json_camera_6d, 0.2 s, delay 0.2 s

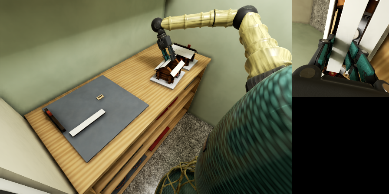R 174 -279 951, 42 81 42, -73 2 68, 35. Base. Camera 639, 3 -69 -73
{"arm": {"position": [0.174, -0.279, 0.951], "rotation": [-0.543, 0.590, -0.598, -0.728, 0.024, 0.685], "gripper": 0.035}, "base": [0.000, 0.000, 0.000]}

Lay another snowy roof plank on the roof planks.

{"arm": {"position": [0.174, -0.276, 0.951], "rotation": [-0.536, 0.607, -0.587, -0.726, 0.023, 0.687], "gripper": 0.025}, "base": [0.000, 0.000, 0.000]}
